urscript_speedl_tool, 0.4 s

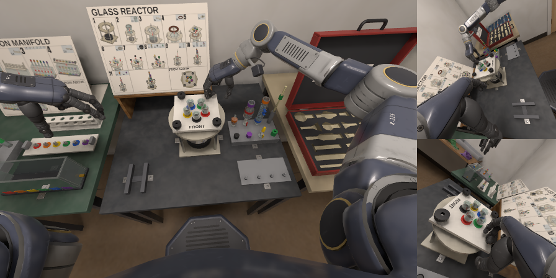R 31 427 471, -8 100 0, -100 -8 -1, 44, tips 15 12 124, 24 82 125, 7 60 117, -10 40 66, -21 40 59. L -323 307 243, 0 100 0, -86 0 -51, 96, tips 15 11 123, 24 -105 124, 6 -105 125, -10 -40 66, -22 -39 59. Base. Camera 604, 0 84 54, 100 0 0

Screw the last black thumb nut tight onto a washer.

speedl(in_tool([-0.020, 0.037, -0.004, 0.13, 0.01, -0.24]), a=5) # right
rq_move(131) # right
set_thumb([0.001, 0.017, 0.000]) # right
set_index([-0.001, -0.013, 0.000]) # right
set_middle([-0.002, -0.034, 0.000]) # right
set_ring([0.000, 0.000, 0.000]) # right
set_little([0.000, 0.000, 0.000]) # right
speedl(in_tool([0.003, 0.001, -0.001, 0.00, -0.01, 0.00]), a=5) # left
rq_move(0) # left
set_thumb([0.000, 0.000, 0.000]) # left
set_index([0.000, 0.000, 0.000]) # left
set_middle([0.000, 0.000, 0.000]) # left
set_ring([0.000, 0.000, 0.000]) # left
set_little([0.000, 0.000, 0.000]) # left
set_base([-0.001, 0.000, 0.000])
